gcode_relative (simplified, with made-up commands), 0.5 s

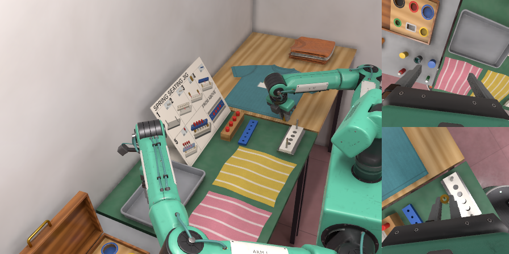R 345 -546 106, -19 -31 -93, -88 48 1, 18. L 624 99 259, 0 0 -100, 0 -100 0, 110. Base. Camera 172 901 1200, 30 -73 -62, -94 -33 -6

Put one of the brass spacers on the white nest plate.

T1 G91 G1 X-19.2 Y-14.1 Z1.1 A-5.6 B2.7 C2.0 S0.2
